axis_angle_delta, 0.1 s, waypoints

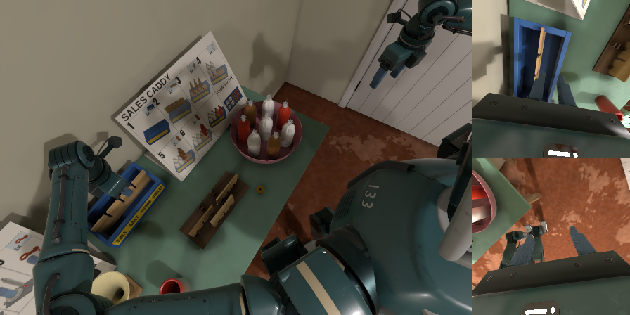R 366 -333 231, 1 0 -100, 0 -100 0, 70. L 477 475 152, 2 -2 -100, -89 -46 -1, 25. Base. Camera 121 276 762, 41 -18 -89, -49 -87 -5

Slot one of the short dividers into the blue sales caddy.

right position: 0.0 0.0 0.0
left position: -3.2 -9.7 0.0; rotation: -0.99 0.14 0.08 0.8
base: 0.0 0.0 0.0
